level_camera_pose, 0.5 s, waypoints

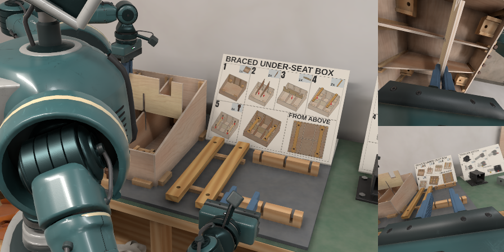R 121 541 771, 41 0 91, 91 0 -41, 40. L -190 478 1303, -4 100 1, -40 0 -92, 6. Base. Camera 723, 0 44 90, 100 -1 0
R530635443541500591591500459040 L452620576496600501460500408006 B500500500

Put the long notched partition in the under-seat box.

L452639576500600500460500408000
